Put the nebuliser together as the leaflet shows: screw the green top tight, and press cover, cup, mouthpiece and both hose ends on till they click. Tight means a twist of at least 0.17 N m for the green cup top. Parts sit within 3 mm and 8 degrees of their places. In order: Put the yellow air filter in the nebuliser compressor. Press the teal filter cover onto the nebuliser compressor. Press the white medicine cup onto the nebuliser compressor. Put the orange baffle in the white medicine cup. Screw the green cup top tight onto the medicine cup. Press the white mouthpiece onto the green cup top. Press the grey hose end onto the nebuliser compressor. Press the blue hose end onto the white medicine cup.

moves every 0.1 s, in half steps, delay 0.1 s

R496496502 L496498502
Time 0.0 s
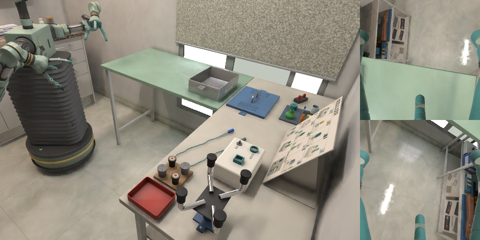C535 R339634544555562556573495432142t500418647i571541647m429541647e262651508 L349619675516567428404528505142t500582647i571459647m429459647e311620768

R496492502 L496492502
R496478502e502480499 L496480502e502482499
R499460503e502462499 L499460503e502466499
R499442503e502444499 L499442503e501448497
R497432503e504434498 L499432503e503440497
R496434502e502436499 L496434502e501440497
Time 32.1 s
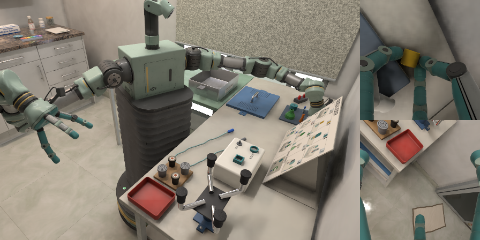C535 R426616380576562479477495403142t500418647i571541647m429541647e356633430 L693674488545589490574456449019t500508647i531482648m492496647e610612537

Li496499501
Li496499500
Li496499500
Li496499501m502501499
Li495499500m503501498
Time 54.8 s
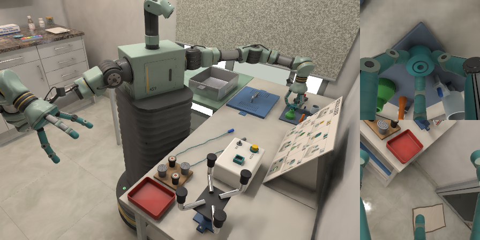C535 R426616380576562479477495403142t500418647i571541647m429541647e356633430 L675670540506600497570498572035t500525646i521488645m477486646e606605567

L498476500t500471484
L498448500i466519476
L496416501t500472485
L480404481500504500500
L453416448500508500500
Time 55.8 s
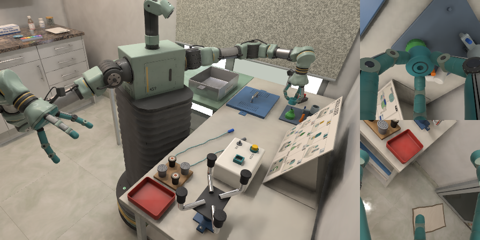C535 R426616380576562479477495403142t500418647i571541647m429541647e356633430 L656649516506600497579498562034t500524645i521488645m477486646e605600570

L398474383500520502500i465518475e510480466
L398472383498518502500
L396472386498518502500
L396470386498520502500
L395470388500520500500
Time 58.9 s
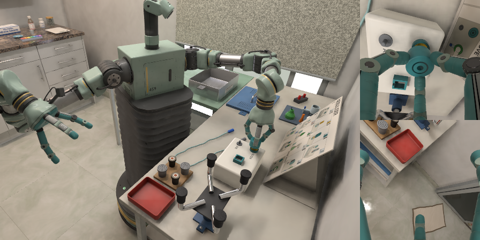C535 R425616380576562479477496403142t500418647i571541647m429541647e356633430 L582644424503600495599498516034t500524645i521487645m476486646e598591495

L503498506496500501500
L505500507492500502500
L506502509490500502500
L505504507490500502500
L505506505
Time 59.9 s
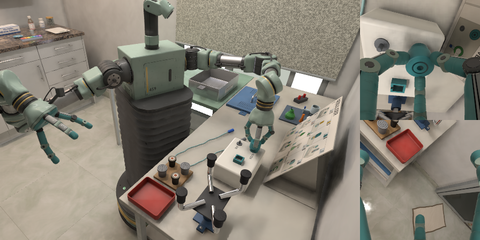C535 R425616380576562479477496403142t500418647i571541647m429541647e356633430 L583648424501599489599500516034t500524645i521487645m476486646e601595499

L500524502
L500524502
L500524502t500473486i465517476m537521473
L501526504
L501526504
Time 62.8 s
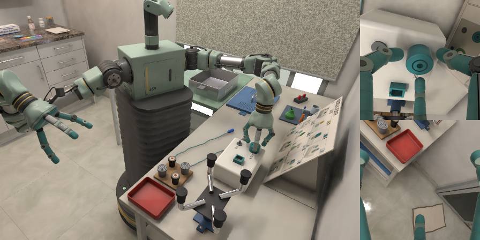C535 R425616380576562479477496403142t500418647i571541647m429541647e356633430 L583650424501599489599500516053t500535646i530483646m470482646e601596499

L512450530497496494500
L529452568492490489500
L551470604487482484500
L572488629486478480500
L587494634486476478500
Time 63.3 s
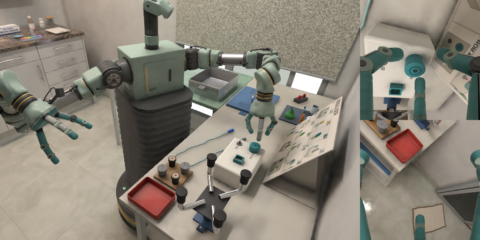C535 R425616380576562479477496403142t500418647i571541647m429541647e356633430 L593643441513598482596492526054t500535646i530482646m470482646e607593515

L593496631490476480500
L594496626490476480500
L594496626492476479500
L594494626492476479500
L596494628492476481500
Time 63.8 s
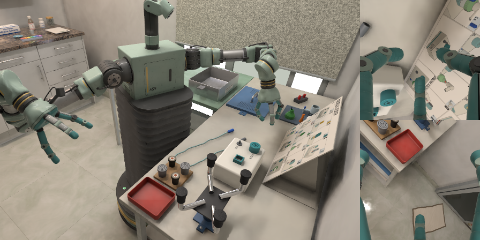C535 R425616380576562479477496403142t500418647i571541647m429541647e356633430 L611642464529593479589482541054t500535646i530482646m470482646e610596545

L598496626495476483500
L599498623497476486500
L601498621500476490500
L603498621500476492500
L606498618501476494500
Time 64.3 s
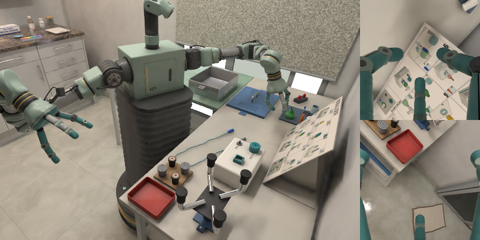C535 R426616380576562479477495403142t500418647i571541647m429541647e356633430 L633642490541590483579475556054t500535646i530482646m470482646e605601570

L611500611501476496500
L619500601502474498500
L631500587502476502500
L639500575501476504500
L645500564499476506500
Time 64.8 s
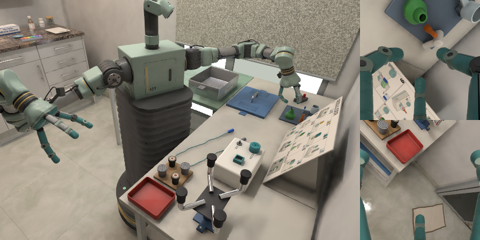C535 R426616380576562479477495403142t500418647i571541647m429541647e356633430 L662643511542590491567475570054t500535646i530482646m470482646e602603577

L646500557497478507500e522484443
L636500551497478507500e524478432
L627498545497480505500
L612512539499482504500
L596540532499486504500
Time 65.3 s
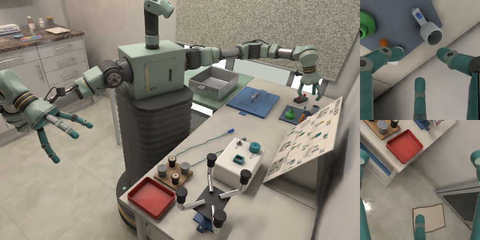C535 R426616380576562479477495403142t500418647i571541647m429541647e356633430 L687644521538592495558480579054t500535646i530482646m470482646e607599563

L572562523500490502500
L541566512500494500500
L517550505
L502528502
hold
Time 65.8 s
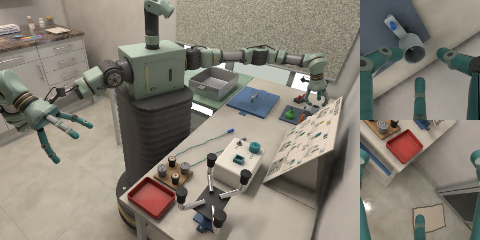C535 R426616380576562479477495403142t500418647i571541647m429541647e356633430 L697655524537593497555481581054t500535646i530482646m470482646e609603552

hold
hold
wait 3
L496496499
L495496497
hold
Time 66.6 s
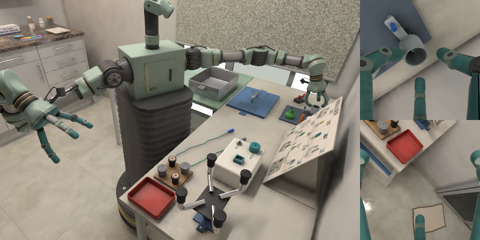C535 R426616380576562479477495403142t500418647i571541647m429541647e356633430 L697656523537593497555481581054t500535646i530482646m470482646e609603552

hold
L496498501
hold
hold
L498516502
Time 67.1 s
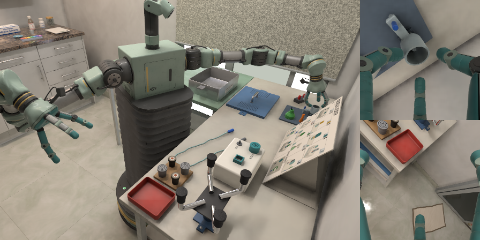C535 R426616380576562479477495403142t500418647i571541647m429541647e356633430 L696656523537593497555481581054t500535646i530482646m470482646e609603553

L497532505
L497540505
L498534502
L498522502
hold
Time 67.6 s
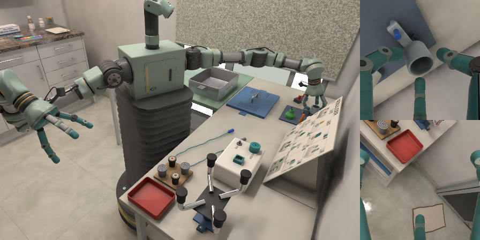C535 R426616380576562479477495403142t500418647i571541647m429541647e356633430 L696662523537593497555481581054t500535646i530482646m470482646e609606553

hold
hold
Lt500496500i497502500m503502500
Lm504502500
Lt500495500i497502500
Lt500496500i497502500m504502500
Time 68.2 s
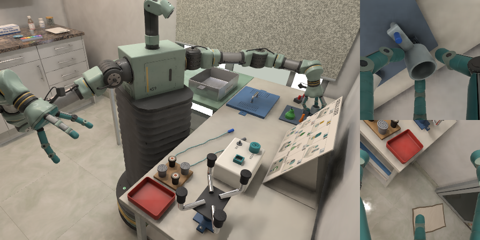C535 R426616380576562479477495403142t500418647i571541647m429541647e356633430 L696663523537593497555481581047t500531646i528484646m472484646e609606553

Lt500496500i497502500m504502500
Lt500496500i497502500
Lt500501500i497502500m499500500
Lt500501500i496502500
Lt500488496i487508495m514509494
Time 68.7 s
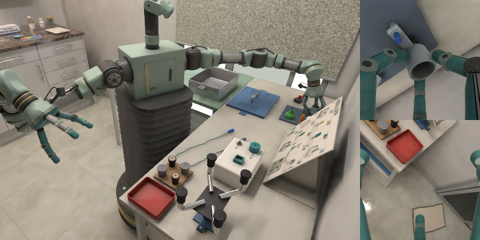C535 R426616380576562479477495403142t500418647i571541647m429541647e356633430 L696663524537593497555481581042t500529647i524486647m474485647e609606553

Lt500475489i474515484m529517484
L498496500t500468483i465520474m538522474
L498488500t500472485i468518478m534521478
L498478500t500479490i475514486m527517485
L498464500t500480491m525517486
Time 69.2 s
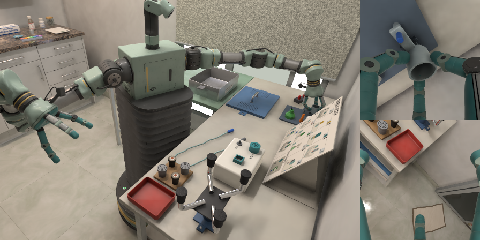C535 R426616380576562479477495403142t500418647i571541647m429541647e356633430 L696662523537593497555481581035t500525645i521488645m477485646e609606553

L496452501i475513486
L496442503
L496438503
L498452502
L498472500
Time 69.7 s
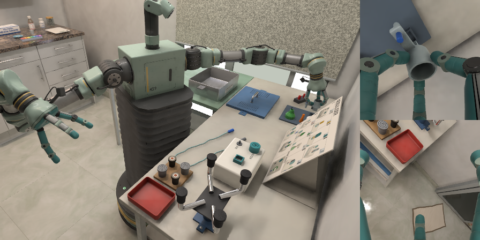C535 R426616380576562479477495403142t500418647i571541647m429541647e356633430 L696652524537593497555481581035t500525645i521488645m477485646e609601553

L498488500
hold
hold
L474466493
L446438482
L413434472
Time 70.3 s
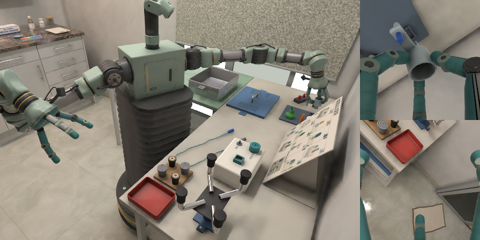C535 R426616380576562479477495403142t500418647i571541647m429541647e356633430 L695649523537593497555481581035t500525645i521488645m477485646e609599556

L389452464498498502500t500477489i472514483m528519482
L372470458t500474487i469516480m531521479
L360478452t500471485i466518476m534523475
L356480449m535523475
L353480445
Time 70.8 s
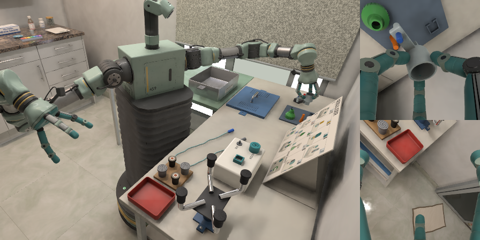C535 R426616380576562479477495403142t500418647i571541647m429541647e356633430 L671640514537593497554481582034t500525645i521488645m477486645e605600571

L358478438499500504500e497492505
L362476427e505480483
L369472415
L378472406501500504500
L384470396
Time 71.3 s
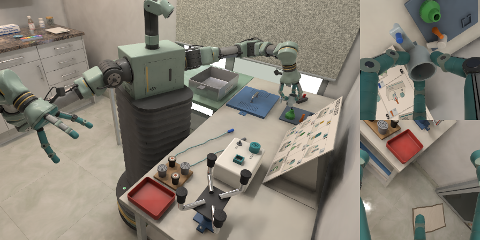C535 R426616380576562479477495403142t500418647i571541647m429541647e356633430 L640635498536593496554482582034t500525645i521488645m477486645e605596567

L387470392499500504500
L389472391t500475487i470516480m531521479
L391476391t500480491i476512486m525518485
L393482390
L395486388498500502500m526518485
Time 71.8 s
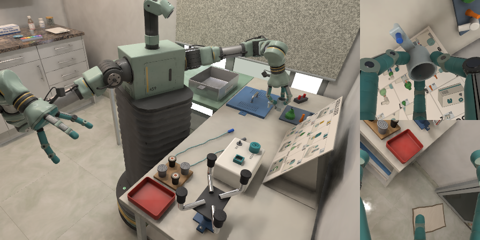C535 R426616380576562479477495403142t500418647i571541647m429541647e356633430 L619630477535594496554483582035t500525645i521487645m477486646e609589545

L394490386e489468360
L394492386499498504500
L394494386
L396494386
L396494386
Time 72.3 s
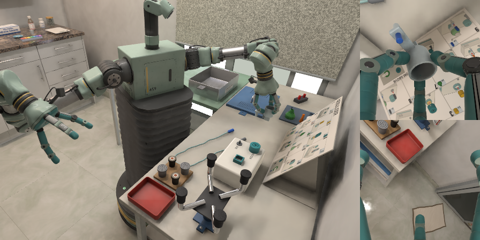C535 R425616380576562479477496403142t500418647i571541647m429541647e356633430 L597629453533594496554484583035t500525646i521487645m477486646e605583516

L396494386498500502500
L397494388
L397496388
L403506386498500502500
L410520383
